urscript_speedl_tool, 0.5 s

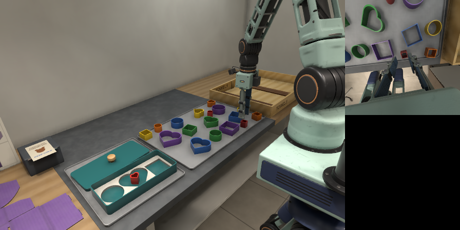R 291 454 911, 0 100 -1, 63 1 78, 37. Base. Camera 535, -2 44 90, 100 6 0

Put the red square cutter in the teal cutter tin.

speedl(in_tool([0.002, 0.010, 0.061, 0.00, 0.01, 0.02]), a=5)
rq_move(186)
set_base([0.000, 0.000, 0.000])
